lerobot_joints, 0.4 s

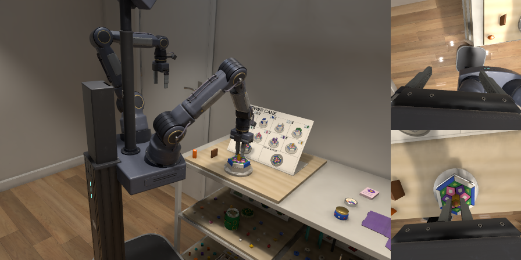R joints 2 43 6 99 -35 44 15, 484 -188 114, 0 0 -100, 24 -97 0, 19. L joints 19 -19 21 112 -14 86 2, 270 268 400, 0 0 -100, 0 -100 0, 110. Torso joints 581. Base. Camera -514 -1208 776, 53 76 -36, 83 -56 4
{"right_j1.pos": 2.2, "right_j2.pos": 43.1, "right_j3.pos": 5.7, "right_j4.pos": 99.0, "right_j5.pos": -35.3, "right_j6.pos": 44.4, "right_j7.pos": 15.3, "right_grip.pos": 17, "left_j1.pos": 18.8, "left_j2.pos": -18.9, "left_j3.pos": 20.9, "left_j4.pos": 112.1, "left_j5.pos": -13.6, "left_j6.pos": 85.9, "left_j7.pos": 1.9, "left_grip.pos": 100, "t1.pos": 581.0, "forward.pos": 0.0, "left.pos": 0.0, "turn_left.pos": 0.0}

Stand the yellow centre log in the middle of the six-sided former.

{"right_j1.pos": 2.3, "right_j2.pos": 46.0, "right_j3.pos": 4.3, "right_j4.pos": 99.2, "right_j5.pos": -36.7, "right_j6.pos": 41.1, "right_j7.pos": 16.1, "right_grip.pos": 13, "left_j1.pos": 18.8, "left_j2.pos": -18.9, "left_j3.pos": 20.8, "left_j4.pos": 112.1, "left_j5.pos": -13.6, "left_j6.pos": 85.9, "left_j7.pos": 1.9, "left_grip.pos": 100, "t1.pos": 581.1, "forward.pos": 0.0, "left.pos": 0.0, "turn_left.pos": 0.0}
